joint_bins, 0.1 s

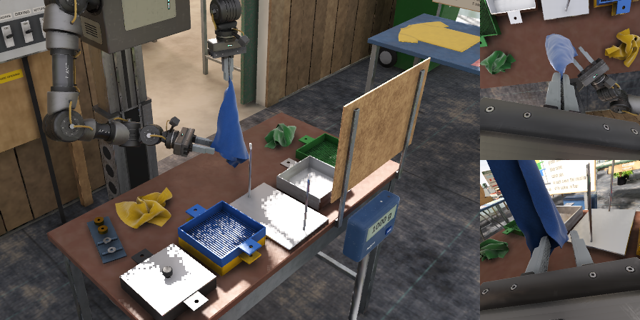R joints 20 27 -91 97 47 -10 28, 445 -24 147, 80 58 -14, 59 -81 0, 34. L joints 108 7 -101 110 -75 10 172, 458 41 390, 6 -2 -100, -34 -94 0, 2. Torso joints 927. Base. Camera 1512 -998 1049, -58 60 -55, 72 70 1

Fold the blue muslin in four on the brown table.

128 128 128 128 128 128 128 0 128 128 128 128 128 128 128 1 128 128 128 128
